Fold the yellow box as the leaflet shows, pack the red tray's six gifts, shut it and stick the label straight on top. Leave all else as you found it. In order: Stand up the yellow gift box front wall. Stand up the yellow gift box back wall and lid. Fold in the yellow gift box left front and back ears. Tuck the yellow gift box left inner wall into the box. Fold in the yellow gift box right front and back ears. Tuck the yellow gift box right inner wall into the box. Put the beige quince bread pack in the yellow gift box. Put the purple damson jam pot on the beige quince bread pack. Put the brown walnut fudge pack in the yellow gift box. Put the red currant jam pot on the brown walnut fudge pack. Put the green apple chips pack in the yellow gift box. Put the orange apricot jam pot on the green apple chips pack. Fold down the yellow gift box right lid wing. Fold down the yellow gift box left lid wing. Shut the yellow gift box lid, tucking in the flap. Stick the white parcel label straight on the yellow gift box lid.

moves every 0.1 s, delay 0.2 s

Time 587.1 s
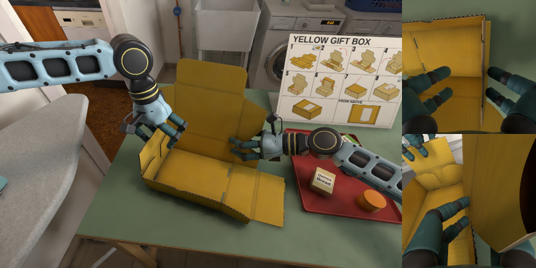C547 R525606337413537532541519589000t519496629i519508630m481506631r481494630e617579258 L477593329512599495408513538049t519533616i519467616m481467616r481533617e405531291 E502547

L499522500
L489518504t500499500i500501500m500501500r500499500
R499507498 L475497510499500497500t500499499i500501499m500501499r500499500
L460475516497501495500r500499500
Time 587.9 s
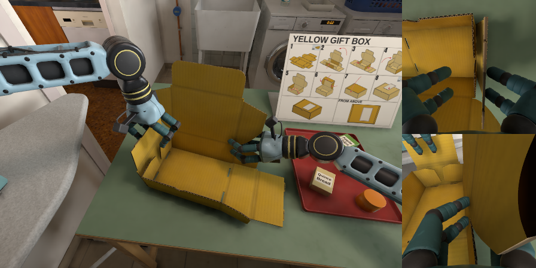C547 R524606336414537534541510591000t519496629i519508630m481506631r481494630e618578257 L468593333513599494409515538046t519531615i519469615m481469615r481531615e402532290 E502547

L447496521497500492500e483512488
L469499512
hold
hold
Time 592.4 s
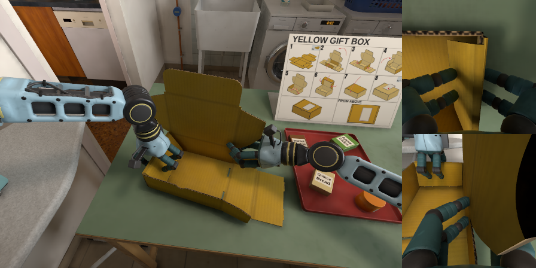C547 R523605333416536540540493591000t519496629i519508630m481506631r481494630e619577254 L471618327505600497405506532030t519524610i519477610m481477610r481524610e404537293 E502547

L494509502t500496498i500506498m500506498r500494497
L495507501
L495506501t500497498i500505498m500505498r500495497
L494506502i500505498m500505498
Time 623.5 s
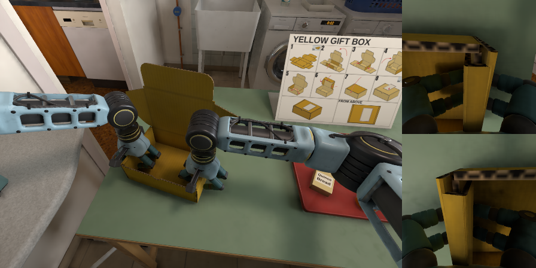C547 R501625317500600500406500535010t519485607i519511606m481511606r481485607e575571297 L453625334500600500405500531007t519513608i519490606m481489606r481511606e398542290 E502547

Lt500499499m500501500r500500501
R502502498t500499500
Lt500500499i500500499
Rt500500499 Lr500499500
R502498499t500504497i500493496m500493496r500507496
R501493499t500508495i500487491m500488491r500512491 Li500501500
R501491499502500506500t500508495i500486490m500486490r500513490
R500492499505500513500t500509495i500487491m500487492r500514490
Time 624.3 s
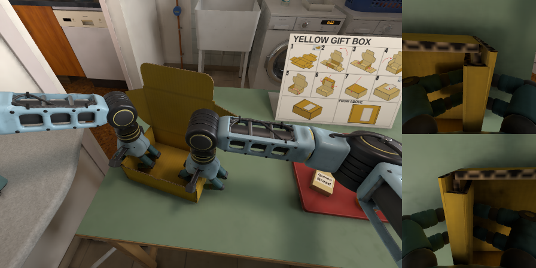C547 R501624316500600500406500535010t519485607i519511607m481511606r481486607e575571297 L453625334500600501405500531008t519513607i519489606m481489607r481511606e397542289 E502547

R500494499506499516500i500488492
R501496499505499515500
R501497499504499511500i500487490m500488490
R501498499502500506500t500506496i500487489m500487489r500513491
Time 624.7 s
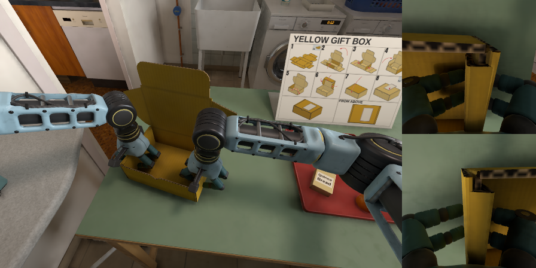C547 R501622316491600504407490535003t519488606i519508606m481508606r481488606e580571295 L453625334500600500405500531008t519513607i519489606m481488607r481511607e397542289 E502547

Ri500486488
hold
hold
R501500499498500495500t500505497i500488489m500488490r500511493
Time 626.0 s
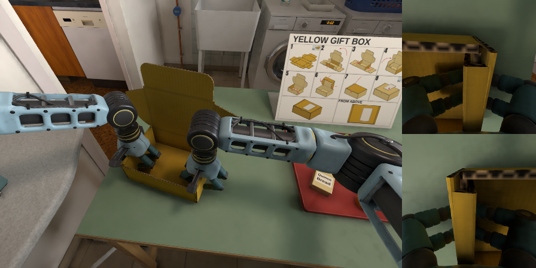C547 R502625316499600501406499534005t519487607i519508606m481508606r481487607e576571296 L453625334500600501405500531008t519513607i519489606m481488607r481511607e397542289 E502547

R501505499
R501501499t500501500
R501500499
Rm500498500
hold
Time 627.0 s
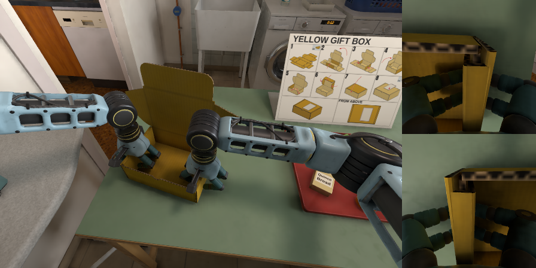C547 R501624316499600500406499534005t519486607i519508607m481508606r481487607e575571296 L452625334499600501405499532007t519512607i519489606m481489607r481511606e397542289 E502547

R539494497500491500500m500494496e536492490 L534493483500493500500
R551496496500490500500 L544495478500491500500t500497499
R558499496500488500500 L551497476500489500500e530493519
R560500497500487500500 L554499475500488499500
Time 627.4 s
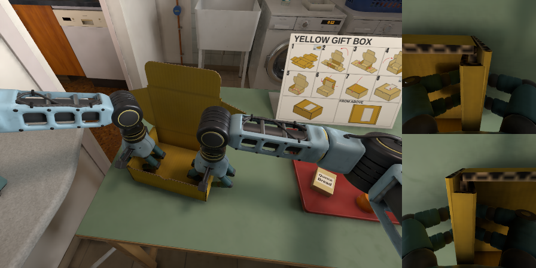C547 R509623316500600500404500528005t519487607i519508607m481508606r481488607e581570295 L459623331500600500404500527005t519511607i519490607m481490607r481510607e399541290 E502547

R560500497500487500500 L555500474500488499500
R558500496500488500500 L553500474500488499500
R552503496499489500500 L548503476500489499500
R544505497499491500500t500502499i500495497m500495497r500505497 L541505480500491499500t500498499i500505497m500505497r500495497e532499513
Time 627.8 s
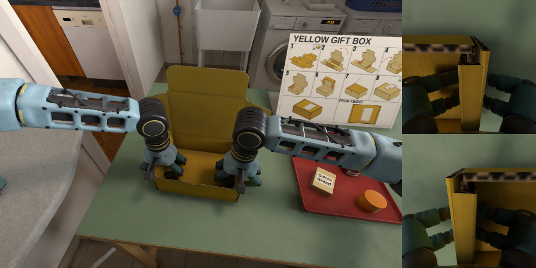C547 R527623316499600501401499514005t519487607i519508607m481508606r481487607e596568287 L475623323499600501401499515005t519511607i519490607m481490607r481510607e409539296 E502547

R529505498500494499500t500501500i500498499m500498499r500502499 L527505486500494499500t500499500i500502499m500502499r500498499e523501509
Rt500499500i500501500m500501500r500499500 Lt500501500i500499500m500499500r500501500
Rt500498500i500502500m500502500r500497500 Lt500503500i500497500m500497500r500503500
R501500499500499500500
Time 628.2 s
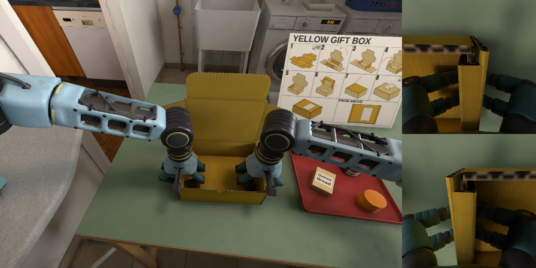C547 R540624315499600500400499505006t519487608i519509607m481509607r481487607e606567279 L487624318499600501400499505005t519511607i519489607m481489608r481511607e419538300 E502547

hold
Rt500497500i500504500m500504500r500497500 Lt500504500i500496500m500496500r500504500
Rt500498500r500499500 Lt500504501i500495501m500495501r500505501
R500499499i500504500r500499500 L500499499t500504501i500495501
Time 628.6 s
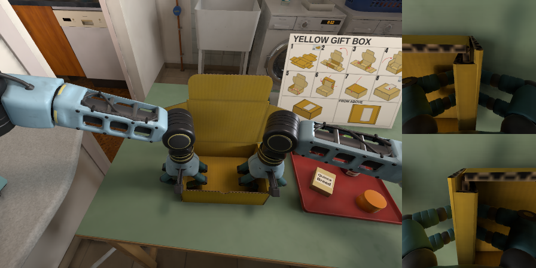C547 R541624315499600500400499504009t519485607i519511607m481510607r481484607e608567278 L488625317500600500400500505011t519514607i519486607m481486608r481513607e420539301 E502547

Ri500504500m500504500 Li500497501r500503501
R499496499t500496501i500507501m500507501r500496501 L500496499t500504501i500496501m500496501r500505501
R499484499m500507501r500495501 L500484499t500504501
R499469499t500494501i500507501m500507501r500494501 L499469499t500506501i500494501m500494501r500506501
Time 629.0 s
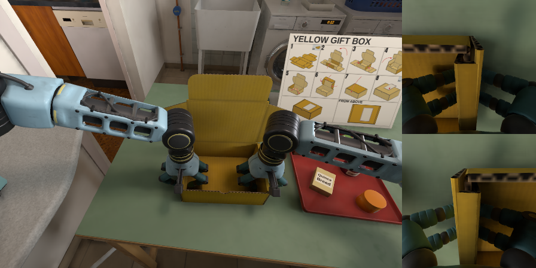C547 R541624315499600500400499504016t519483608i519516607m481515607r481483607e608567278 L488624317500600500400500505021t519518608i519481608m481482608r481518608e420539301 E502547

R501457499t500493503i500508503m500508503r500493503 L498457499t500506502i500494502m500494502r500506502
R502449499 L498450499i500495502r500505502e492478490
R503444499i500504502e500477504 L497444499e492477489
R503443499r500498501e499476504 L496443499e493477488
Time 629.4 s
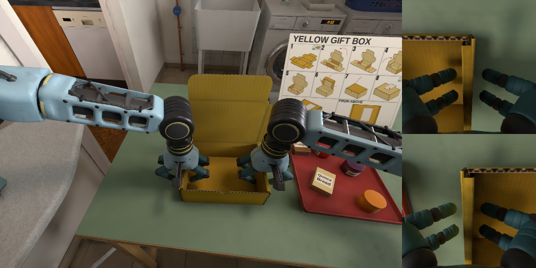C547 R541615315499600501400499504032t519475610i519524609m481524609r481476609e608564278 L488615317500600501400500504033t519525610i519476610m481476610r481524610e418536299 E502547

R502457499 L496457499
R501475499 L497475499m500499500
hold
hold
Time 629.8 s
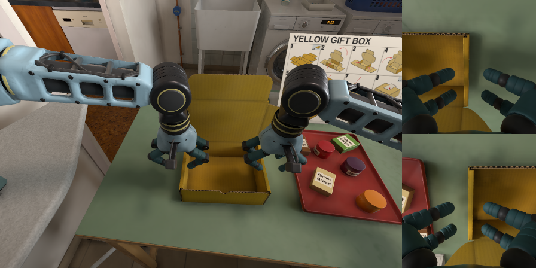C547 R542599315499600501400499504036t519474611i519526611m481526610r481474611e609557279 L487599317500600501400500505036t519526611i519474611m481474611r481526610e415528296 E502547

hold
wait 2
L500500499
R500500498
hold
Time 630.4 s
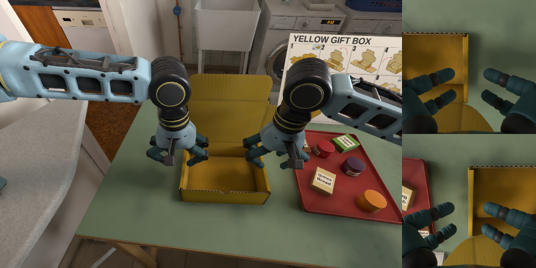C547 R542597315499600500400499504036t519474611i519526611m481526611r481474611e608556279 L487597317500600500400500505036t519526611i519474611m481474611r481526610e415527295 E502547

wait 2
Lr500501501
Lt500505507i500495507m500495507r500505507
Lt500517516i500482516m500483516r500517516
Lt500530519i500469519m500469519r500531519
Lt500533512i500470514m500470514r500530514
Lt500521505m500480507r500520507
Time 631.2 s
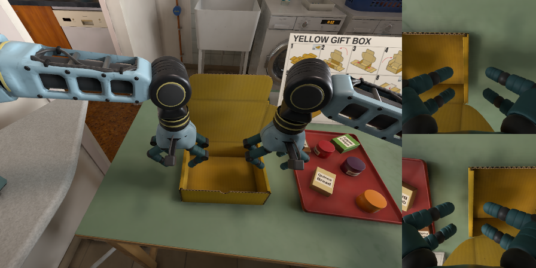C547 R542597315499600500400499504036t519474611i519526611m481526611r481474611e609556279 L487597317500600500400500505048t519533619i519468618m481468618r481532618e415527295 E502547

Lt500509501i500487501m500487501r500513501
Lt500503500
hold
Rm500501501
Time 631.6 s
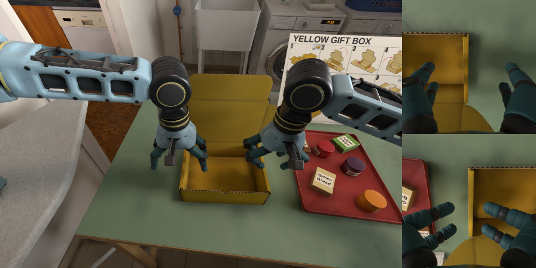C547 R542597315499600500400499504036t519474611i519526611m481526611r481474611e609556279 L487597317500600500400500505110t519565631i519438631m481438632r481562632e415527295 E502547

Rt500495506i500505507m500505507r500495507
Rt500483515i500518516m500517516r500482516
Rt500470518i500531519m500530519r500469519
Rt500468513i500530514m500530514r500470514
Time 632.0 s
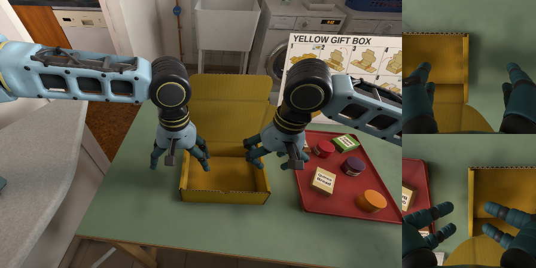C547 R542597315499600500400499504042t519470615i519529614m481529614r481471614e609556279 L487597317500600500400500505112t519566631i519434631m481434631r481566631e415527295 E502547

Rm500520507
Ri500513501m500513501r500487501
Rt500497500m500507500
hold
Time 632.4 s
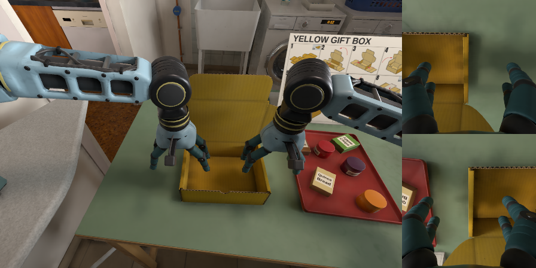C547 R542597315499600500400499504108t519436631i519561631m481560632r481439631e609556279 L487597317500600500400500505112t519566631i519434631m481434631r481566631e415527295 E502547

R503499499500501500500t500505500i500493500m500494500r500506500 L498499499500501500500t500494500i500506500m500506500r500494500
R523498499503507499500t500512500i500487500m500488500r500512500 L492494500501508499500t500488500i500512500m500512500r500488500
R547497498507513499500t500511500i500488500r500512500 L485488501502516497500t500488500i500512500m500512500r500488500
R565497498510519498500t500511500i500489500m500490500r500511500 L479483502503523495500t500489500i500511500m500511500r500489500
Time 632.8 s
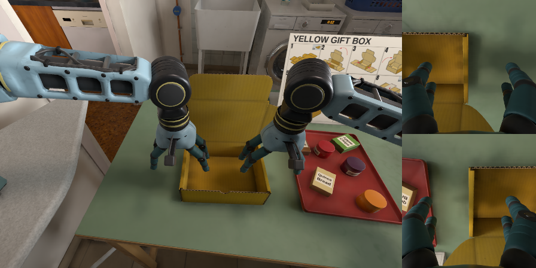C547 R543597315499600500400499505108t519438631i519562631m481562632r481438631e609556278 L487597317500600500400500505109t519562631i519437631m481437631r481563631e415527295 E502547

R573499497510522498500t500511500i500488500m500490500r500511500 L477481502503526495500t500489500i500511500m500511500r500489500
R573506497509524497500t500511500i500488500m500489500r500511500 L476481502503527495500t500489500i500511500m500511500r500489500
R570514497507526497500t500509500i500496500m500490500r500510500 L476482503503527495500t500489500i500511500m500511500r500489500e473504483
R564523497504528498500t500504500i500496500m500497500r500504500 L476482503503527495500t500489500i500511500m500511500r500489500
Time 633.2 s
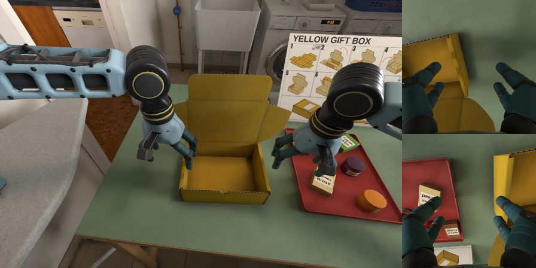C547 R562597315501599510403499524078t519453632i519547631m481549632r481452631e619556265 L481592318506600503404505529080t519547631i519451631m481451631r481549631e407529292 E502547

R556527497502527498500t500503500i500497500m500496500r500504500 L477482503504527495500t500489500i500511500m500511500r500489500
R539522498501520499500m500498500 L477482502504527495500t500488500i500511500m500512500r500489500
R522513498t500506499i500490499m500491499r500510499 L476482502504527496500t500495500i500512500m500512500r500488500
R508505499500505499500t500502500i500497500m500498500r500502500 L476482503503527496500t500494500i500505500m500505500r500495500
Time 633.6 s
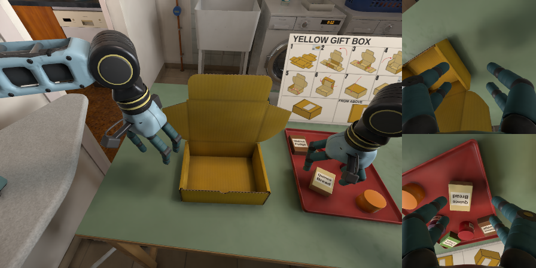C547 R583604314507599513414499552066t519459631i519542631m481542632r481459631e625555248 L474587320513599504418508557053t519533631i519464631m481464631r481536631e398531286 E502547

Rt500499500i500501500r500499500 L476482503503527495500i500506500m500506500r500494500
Ri500503500m500502500 L476482503503527495500t500496499i500505499m500505499r500495499
L476482503504527495500t500492498i500512497m500512497r500488497
L476481503504527495500t500499500i500501500m500501500r500499500e488505486
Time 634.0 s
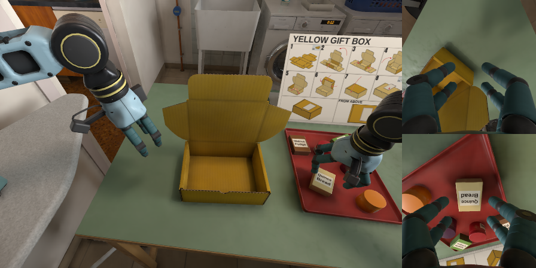C547 R586606314508599513418499557061t519461631i519539631m481539632r481462631e626555244 L466581321519598503439510579038t519526632i519472632m481472631r481528632e391534281 E502547

L477482503504526495500t500502500e490503487
L483487502502519497500i500496501r500504501
L490493500
L496497499
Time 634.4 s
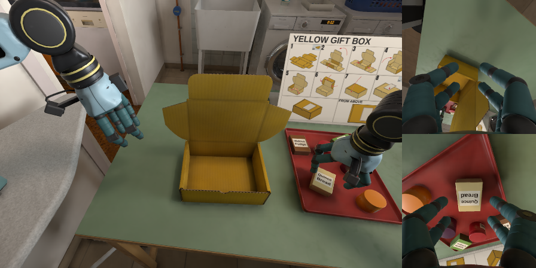C547 R586606314508599513418500557063t519460631i519540631m481540631r481460631e626555245 L459575322525597500465509593033t519525631i519476631m481476631r481524631e387536276 E502547

hold
hold
L500499499501500500500
hold
hold
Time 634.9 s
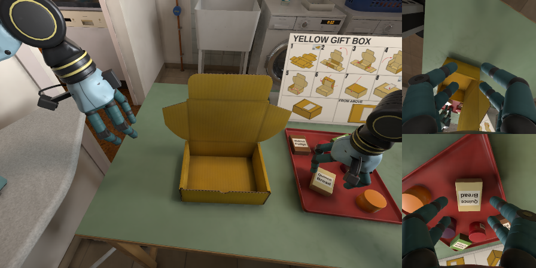C547 R586606314508599513418500557063t519460631i519540631m481540631r481460631e626555245 L457574322526597499471509595035t519526631i519475631m481475631r481525631e386536275 E502547

R500513499
R500525499
R500531499
R500528499t500506500i500494500m500494500r500506500
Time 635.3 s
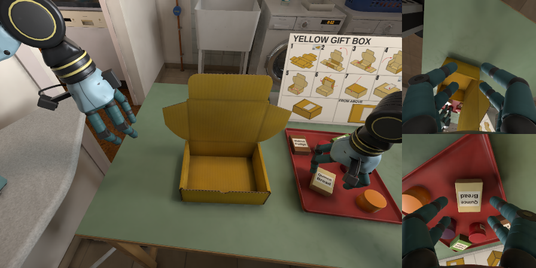C547 R586608314509599513418500557063t519460631i519540631m481540631r481460631e626555245 L458574322526597500471508595035t519526631i519475631m481475631r481525631e386536274 E502547

R499520499t500501500i500498500m500498500r500502500
R499513499t500505499i500492499m500492499r500508499
Rt500505500i500495500m500495500r500505500
R500503499i500495500m500495500r500505500
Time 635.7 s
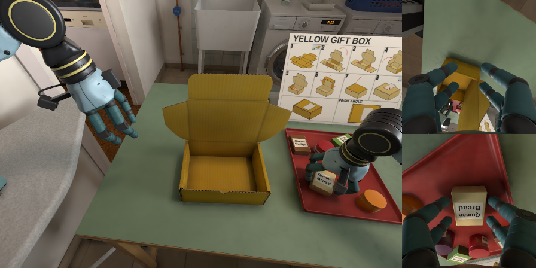C547 R586617314509599513418500557058t519463631i519537631m481537631r481463631e626557245 L458574322526597499471508595035t519526631i519475631m481475631r481525631e386536274 E502547

Rt500505500i500495500m500495500r500505500
Rt500502500i500497500m500497500r500503500
Rt500505499i500491499m500491499r500509499
R500499499t500509498i500485497m500484497r500515497
R500494499t500510498i500483497m500483496r500517496
R500487499
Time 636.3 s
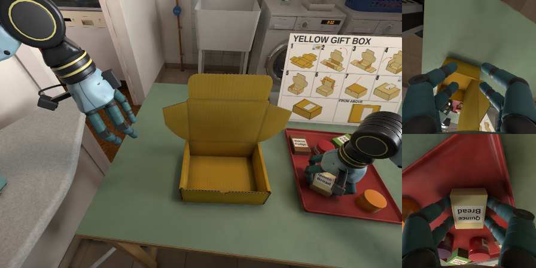C547 R586618314508599513418500557046t519469631i519531631m481531631r481469631e626557245 L458574322526597499471508595035t519526631i519475631m481475631r481525631e386536274 E502547

R500476499
R500466499
R499460499
R499460499
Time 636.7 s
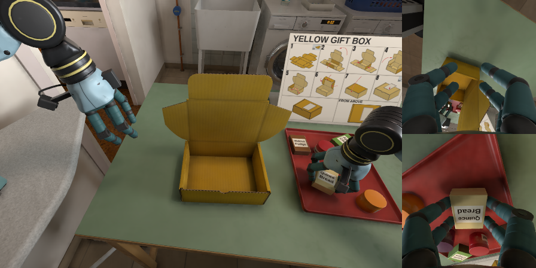C547 R586614314508599513418500557045t519469631i519530631m481531631r481470631e626557244 L458574322526597499471508595035t519526631i519475631m481475631r481525631e386536274 E502547

R499471499
R500484499
hold
hold
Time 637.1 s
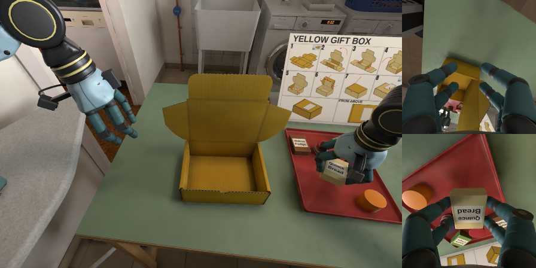C547 R586602314508599513418499557045t519469631i519530631m481531631r481470631e626555245 L458574322526597499471508595035t519526631i519475631m481475631r481525631e386536274 E502547

hold
R483492500500489500500
R464485500500478500500e495498522
R441481500500472500500e490498538
R427483500500471500500e483497551
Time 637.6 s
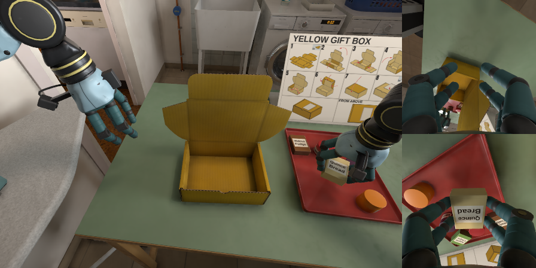C547 R585601314508599513417500556045t519469631i519530631m481531631r481470631e626555245 L458574322526597499471508595035t519526631i519475631m481475631r481525631e386536274 E502547

R418488499500476500500
R414493498501482500500
R412497497500487501500
R411499497500489501500
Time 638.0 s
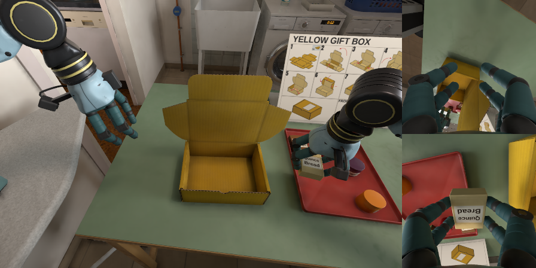C547 R565596315504599515404500528045t519469631i519530631m481531631r481470631e621555259 L458574322526597499471508595035t519526631i519475631m481475631r481525631e386536274 E502547

R411500497500490501500
R411500497501491501500
R413502497501491501500e429498549
R419507496501492501500e433498538
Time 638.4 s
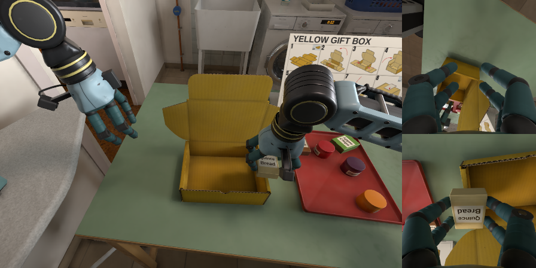C547 R537596314503599515401500515045t519469631i519530631m481531631r481470631e606555281 L458574322526597499471508595035t519526631i519475631m481475631r481525631e386536274 E502547

R440521496500494501500
R463536497
R484547498
R495548499
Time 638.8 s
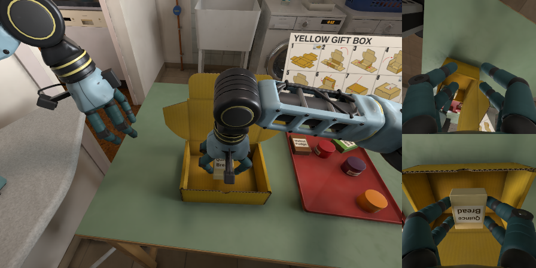C547 R512598314502599515400501506045t519469631i519530631m481531631r481470631e586555295 L458574322526597499471508595035t519526631i519475631m481475631r481525631e386536274 E502547

R499542499
R500534499t500507499i500488498m500488498r500512498
R501522499501500501500t500502499i500496499m500496499r500504499
Rt500499500i500501500m500501500r500499500
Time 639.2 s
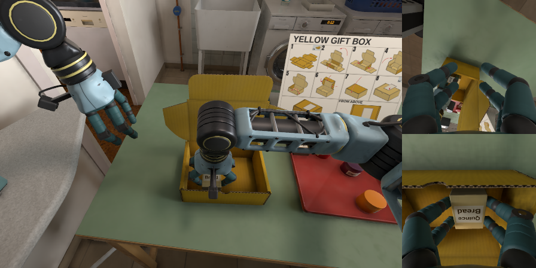C547 R507612314501599515400500504045t519469631i519530631m481531631r481470631e582562296 L458574322526597499471508595035t519526631i519475631m481475631r481525631e386536274 E502547

R501504499t500497500i500503500m500503500r500497500
Rt500495500i500505500m500505500r500495500
Rt500496500r500496500
Rt500498500
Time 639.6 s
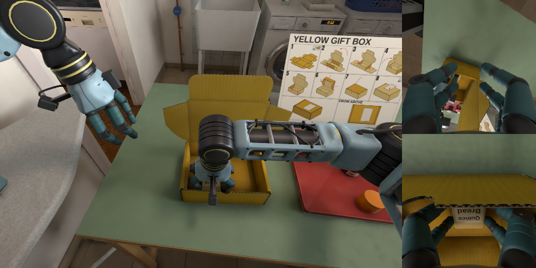C547 R507618314500599516400500504049t519467631i519532631m481533631r481468631e583565295 L458574322526597499471508595035t519526631i519475631m481475631r481525631e386536274 E502547

hold
hold
hold
R501499499
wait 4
R501499499
R502499499
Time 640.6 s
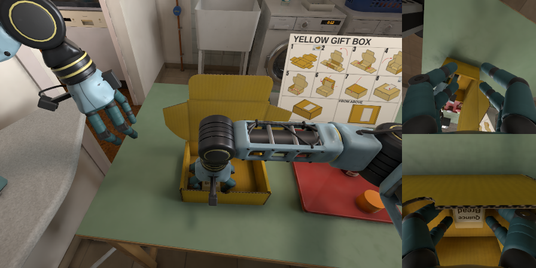C547 R507618314500599516400499504056t519464631i519536631m481536631r481464631e583565295 L458574322526597499471508595035t519526631i519475631m481475631r481525631e386536274 E502547

hold
hold
hold
R501477499
R503455499t500501500i500499500m500499500r500501500
